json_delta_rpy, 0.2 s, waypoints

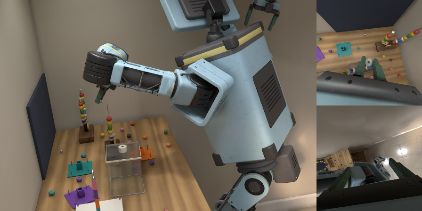R 31 -380 483, 35 -1 -94, -77 -57 -28, 110. L 536 218 253, 47 17 -86, 34 -94 -1, 22. Base. Camera -442 1252 765, 51 -78 -37, -85 -52 -6

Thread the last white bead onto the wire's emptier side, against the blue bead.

{"right": {"position": {"x": 0.1, "y": 0.0, "z": 0.0}}, "left": {"position": {"x": -3.7, "y": -35.4, "z": -2.0}, "rotation": {"roll": -0.4, "pitch": 0.3, "yaw": -4.5}, "grip": 0.00}}
